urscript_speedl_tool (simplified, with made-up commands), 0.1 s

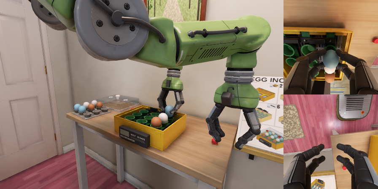R 236 195 351, 0 100 0, -73 0 69, 31, tips 18 -24 147, 18 23 147, -18 24 147, -18 -24 147. L 127 209 628, -10 99 -13, 79 0 -61, 22, tips 18 20 146, 18 -19 146, -18 -18 146, -18 19 146. Base. Camera 320, 0 21 98, 100 0 0

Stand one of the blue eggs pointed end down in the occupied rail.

right: speedl(in_tool([0.000, 0.000, 0.000, 0.00, 0.00, 0.00]), a=5)
right: rq_move(192)
right: set_thumb([0.000, 0.000, 0.000])
right: set_index([0.000, 0.000, 0.000])
right: set_middle([0.000, 0.000, 0.000])
right: set_ring([0.000, 0.000, 0.000])
left: speedl(in_tool([0.005, 0.002, 0.054, 0.00, 0.00, 0.00]), a=5)
left: rq_move(239)
left: set_thumb([0.000, 0.000, 0.000])
left: set_index([0.000, 0.000, 0.000])
left: set_middle([0.000, 0.000, 0.000])
left: set_ring([0.000, 0.000, 0.000])
set_base([0.000, 0.000, 0.00])
